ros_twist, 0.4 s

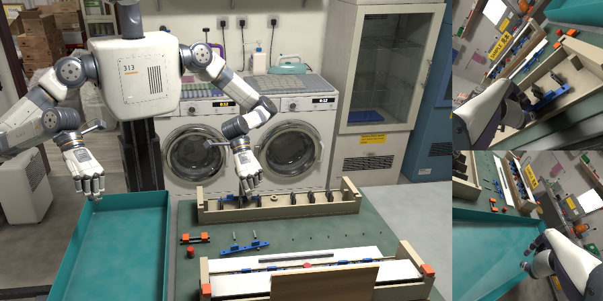R 466 -254 166, 12 -12 -99, 92 39 6, 4, tips 15 33 124, 16 60 126, 6 44 74, -10 40 66, -22 39 60. L 507 197 52, 19 11 -98, -94 29 -15, 7, tips 15 -31 124, 15 -62 125, 7 -45 64, -10 -41 58, -22 -40 53. Camera 1311 -283 717, -79 39 -47, 45 89 -1

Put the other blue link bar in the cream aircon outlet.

right_twist: {linear: {x: 0.000, y: 0.000, z: 0.000}, angular: {x: 0.00, y: 0.00, z: 0.00}}
right_gripper: {position: 0.004}
right_thumb: {thumb_x: 0.000, thumb_y: 0.000, thumb_z: 0.000}
right_index: {index_x: 0.000, index_y: 0.000, index_z: 0.000}
right_middle: {middle_x: 0.000, middle_y: 0.000, middle_z: 0.000}
right_ring: {ring_x: 0.000, ring_y: 0.000, ring_z: 0.000}
right_little: {little_x: 0.000, little_y: 0.000, little_z: 0.000}
left_twist: {linear: {x: -0.001, y: 0.000, z: 0.018}, angular: {x: 0.00, y: 0.00, z: 0.00}}
left_gripper: {position: 0.008}
left_thumb: {thumb_x: -0.002, thumb_y: -0.004, thumb_z: 0.000}
left_index: {index_x: 0.000, index_y: 0.000, index_z: 0.000}
left_middle: {middle_x: 0.000, middle_y: 0.004, middle_z: 0.020}
left_ring: {ring_x: 0.000, ring_y: 0.004, ring_z: 0.015}
left_little: {little_x: -0.001, little_y: 0.000, little_z: 0.008}
